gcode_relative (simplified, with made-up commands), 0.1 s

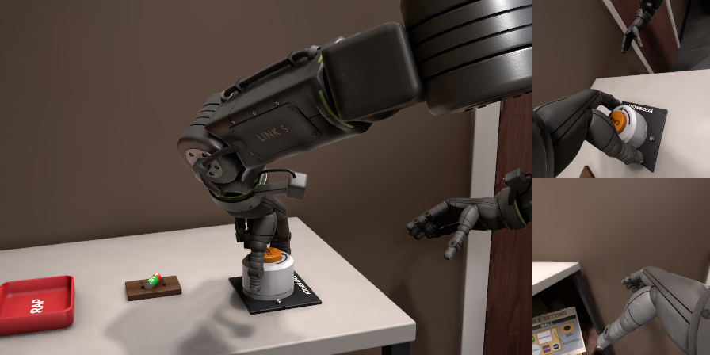R 382 -65 828, 60 53 -60, 73 -68 12, 81, tips 13 -10 103, 18 89 104, 3 90 105, -11 90 102, -24 88 86. L 502 278 891, -1 1 -100, -11 99 1, 71, tips 12 3 105, 20 -81 106, 6 -81 105, -8 -34 55, -18 -32 50. Base. Camera 174 963 1207, 42 -87 -26, -90 -43 -2

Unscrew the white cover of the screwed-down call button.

T2 G91 G1 X0.0 Y0.0 Z0.0 A-0.1 B-0.1 C-10.8 S71.4
